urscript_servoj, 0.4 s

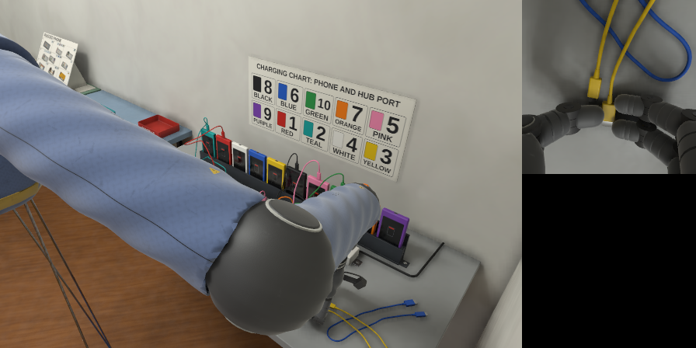R joints 49 75 -77 97 -61 -7 -95, 581 -594 856, 1 13 -99, -93 -37 -6, 9, tips 0 -17 159, 15 15 160, -15 14 160. Torso joints 913. Base. Camera 39 -950 1661, 58 61 -54, 73 -69 1
servoj([0.8552, 1.3029, -1.3479, 1.6911, -1.0636, -0.1199, -1.6527])
rq_move(240)
set_thumb([0.000, -0.017, 0.159])
set_index([0.015, 0.015, 0.160])
set_middle([-0.015, 0.014, 0.160])
set_torso([0.913])
set_base([0.000, 0.000, 0.0000])

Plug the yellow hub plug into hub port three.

servoj([0.8261, 1.3384, -1.3510, 1.7631, -1.0367, -0.1414, -1.6234])
rq_move(255)
set_thumb([0.000, -0.012, 0.156])
set_index([0.015, 0.010, 0.158])
set_middle([-0.015, 0.010, 0.158])
set_base([0.000, 0.000, 0.0002])
